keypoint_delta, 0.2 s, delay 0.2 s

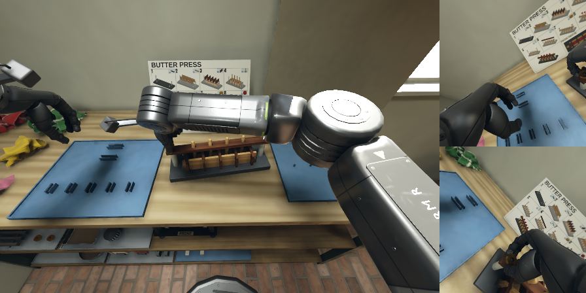R -167 370 367, 0 100 0, -29 0 96, 19, tips 15 28 125, 25 60 126, 7 64 126, -10 41 60, -21 40 54. L -375 258 302, 0 100 0, 16 0 -99, 26, tips 15 -26 124, 24 -67 126, 7 -68 125, -10 -40 66, -21 -39 60. Base. Head 6 37. Camera 496, -1 72 70, 100 1 0

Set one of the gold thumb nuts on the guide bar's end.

R501501500504500489498500511t500494500i500509500m500506500r500500501l500500500 L501500500498499505500499496t500501500i500500500m500500500r500500500l500500499 B500500500
